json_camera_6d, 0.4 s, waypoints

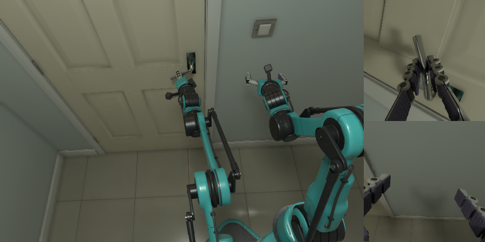R 342 -191 1132, 11 -48 87, 99 4 -10, 116. L -9 -216 1266, -17 -56 81, -54 -64 -55, 15. Camera 1990, -7 -49 -87
{"right": {"position": [0.342, -0.191, 1.132], "rotation": [-0.010, -0.874, -0.486, 0.994, 0.045, -0.100], "gripper": 0.116}, "left": {"position": [-0.009, -0.216, 1.266], "rotation": [-0.826, 0.531, 0.188, -0.536, -0.638, -0.553], "gripper": 0.015}}

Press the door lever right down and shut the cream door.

{"right": {"position": [0.342, -0.192, 1.134], "rotation": [-0.009, -0.875, -0.484, 0.994, 0.045, -0.101], "gripper": 0.116}, "left": {"position": [-0.014, -0.230, 1.255], "rotation": [-0.926, 0.364, -0.100, -0.211, -0.719, -0.662], "gripper": 0.000}}
